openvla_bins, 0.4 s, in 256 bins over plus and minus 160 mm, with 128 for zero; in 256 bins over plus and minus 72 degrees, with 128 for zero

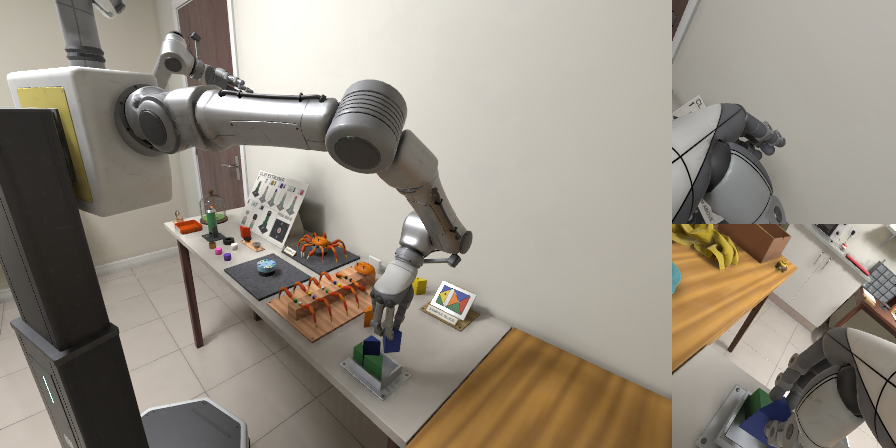R 122 231 696, -4 95 32, -72 20 -67, 18, tips 16 32 134, 26 66 136, 6 67 135, -11 46 60. L -322 -487 1123, 95 30 7, 6 4 -100, 104, tips 9 10 133, 25 -112 135, 6 -113 135, -11 -113 131. Base. Camera 570, 2 -94 -35

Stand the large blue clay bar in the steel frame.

126 141 133 128 129 126 9 128 128 128 128 128 128 128 128 128 128 128 128 128 128 128 128 128 128 255 128 128 128 128 128 128 128 128 128 128 128 128 128 128 128
